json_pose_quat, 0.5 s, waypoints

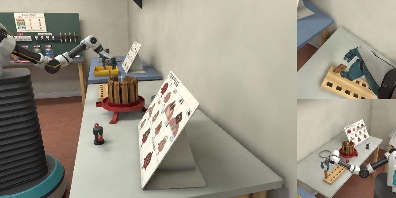R 680 -98 161, 4 12 -99, 94 -34 0, 39, tips 15 20 125, 24 74 126, 6 74 126, -10 40 66, -21 39 60. Base. Camera 93 -1559 454, 51 80 -33, 84 -54 0
{"arm": {"position": [0.680, -0.098, 0.161], "rotation": [0.036, -0.818, -0.572, -0.050], "gripper": 0.039, "thumb": [0.015, 0.020, 0.125], "index": [0.024, 0.074, 0.126], "middle": [0.006, 0.074, 0.126], "ring": [-0.010, 0.040, 0.066], "little": [-0.021, 0.039, 0.060]}, "base": [0.000, 0.000, 0.000]}

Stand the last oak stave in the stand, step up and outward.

{"arm": {"position": [0.680, -0.098, 0.128], "rotation": [0.037, -0.816, -0.575, -0.050], "gripper": 0.010, "thumb": [0.015, 0.034, 0.124], "index": [0.024, 0.059, 0.125], "middle": [0.006, 0.059, 0.125], "little": [-0.022, 0.039, 0.059]}, "base": [0.000, 0.000, -0.001]}
